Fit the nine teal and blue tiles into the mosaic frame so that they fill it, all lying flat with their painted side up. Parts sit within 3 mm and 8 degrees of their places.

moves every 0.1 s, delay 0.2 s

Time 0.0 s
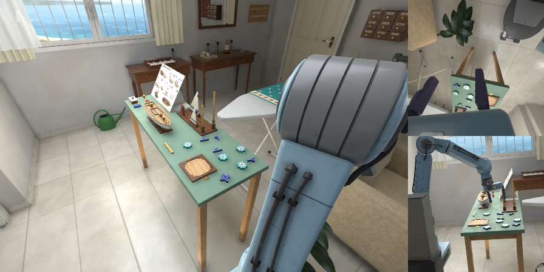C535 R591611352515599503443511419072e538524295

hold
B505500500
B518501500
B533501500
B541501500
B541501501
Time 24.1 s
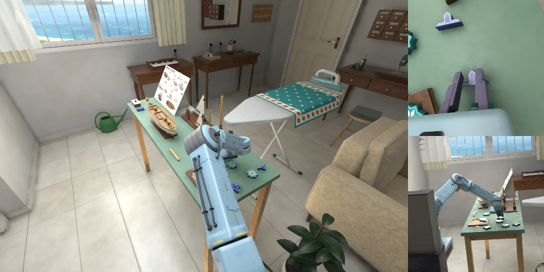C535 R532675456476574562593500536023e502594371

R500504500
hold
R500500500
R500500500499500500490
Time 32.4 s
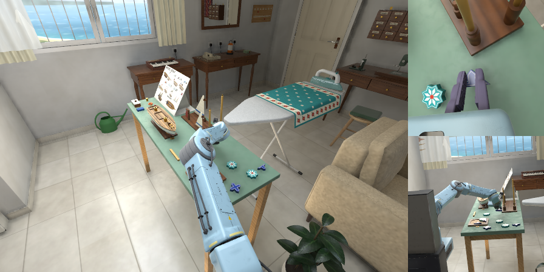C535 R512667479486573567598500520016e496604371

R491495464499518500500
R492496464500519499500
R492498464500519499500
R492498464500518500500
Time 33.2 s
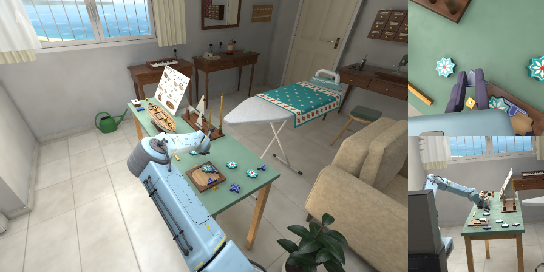C535 R505663448522573565594501467016e463591349

R491500463500519500500
R491501463500518500500
R492501463500518499500
R492502463500519499500
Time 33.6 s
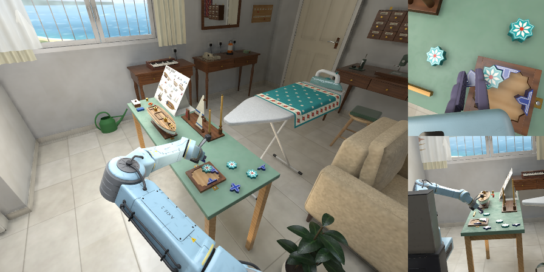C535 R502663432538573556582501443016e448598335

R491505465500518499500
R492508469499516499500
R495512477499513500500
R498515489500507500500
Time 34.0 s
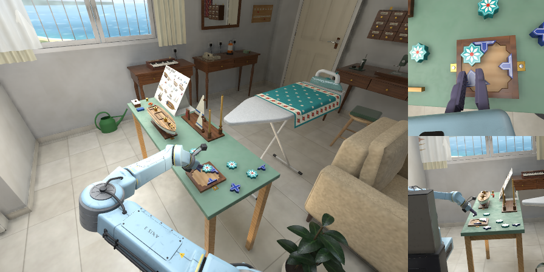C535 R498664416552573545564501423016e438608323

R500514497
R500507500
hold
hold
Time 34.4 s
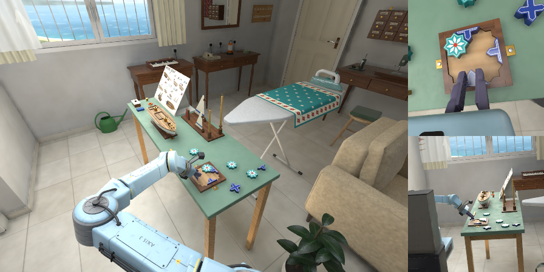C535 R497670410557573538555500416016e435615319

R500507500500499500500
R500514501500498500500
R500513501
R500507500
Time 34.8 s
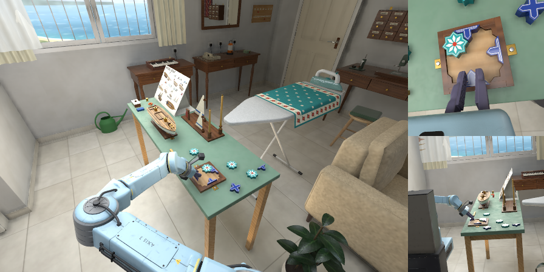C535 R497671410557573538555500417016e435615319

R500504499
R499504499
hold
hold
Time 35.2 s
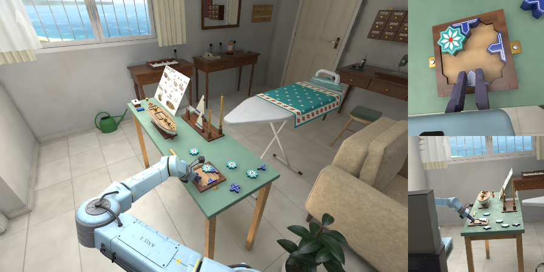C535 R497675410556573539556500417016e435618320

R500501500500500500510
R500501500500500500505
hold
hold
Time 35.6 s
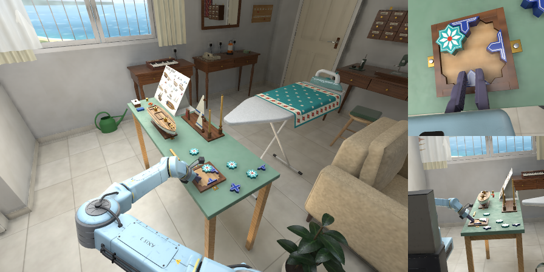C535 R496676410556573539556500417018e435618320

R500499500
R500495499
R502489500
R510483502
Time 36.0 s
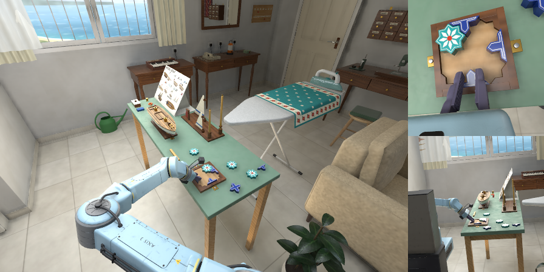C535 R497676410556573539556500417021e435618320

R520480505500500500493
R532484508500499501500
R543490511
R548495512499500500500
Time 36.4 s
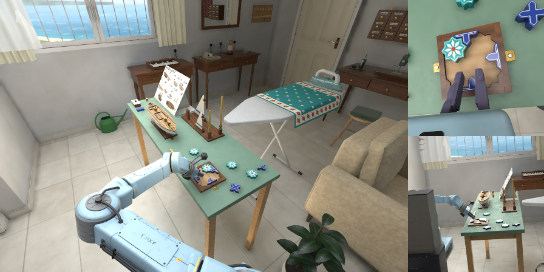C535 R501669411556573539556500417021e437613322

R548497512499500500500
R548498512500499501500
R549499511500499501500e530484532
R549499511e532488532
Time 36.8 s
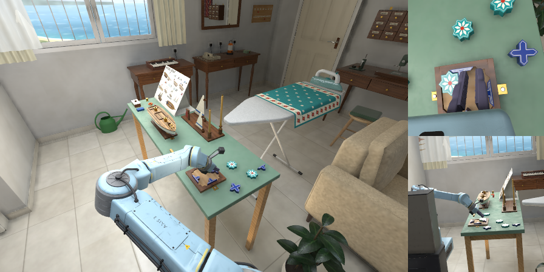C535 R521666416556574538557500418014e446605335

R547500512e535488531
R548500512500499501500e537489530
R547501512e538492528
R547501512500499501500e540493527
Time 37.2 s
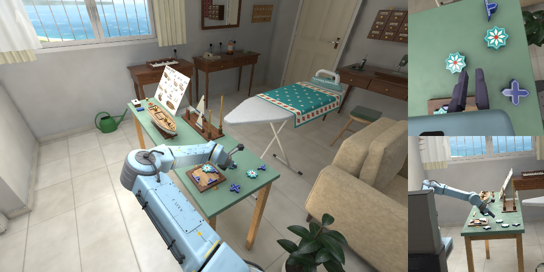C535 R542666422555574539558500418014e460599349

R547502511499499501500e540496525
R546504511
R540507510
R527510507500499500500
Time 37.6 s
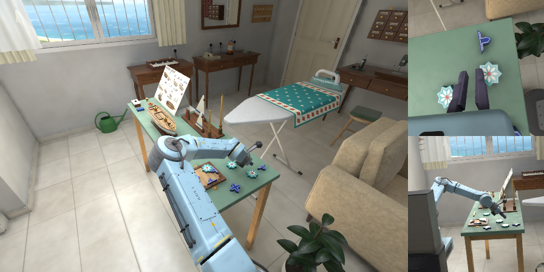C535 R563666427553575539559500419014e478597361

R514512504
R505507501
R501502500
hold
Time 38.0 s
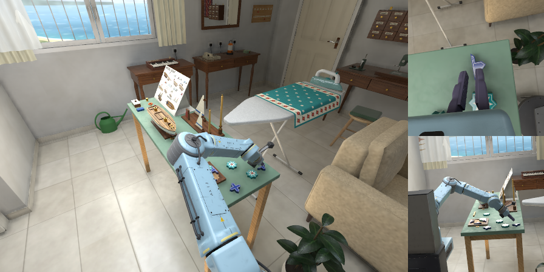C535 R576671430553575539559500420014e489599368

hold
R499508500
R499515500
R500515501
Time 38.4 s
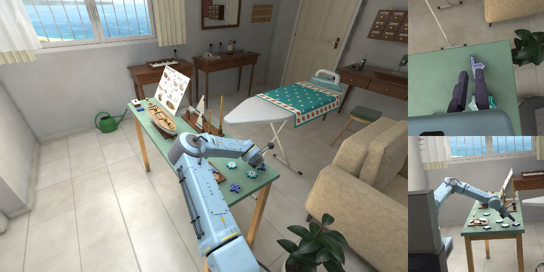C535 R576671431553575539559500420014e489599368

R500511500
hold
R500502500
hold
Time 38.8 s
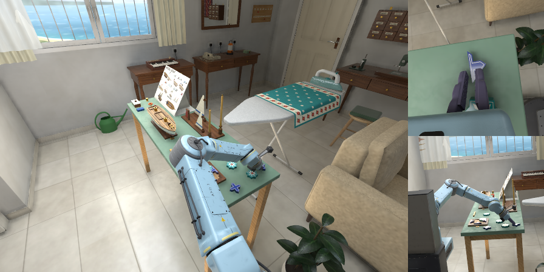C535 R576677431553575539559500420014e490603369

R500500500500500501493
hold
R500500500500500500500
hold
hold
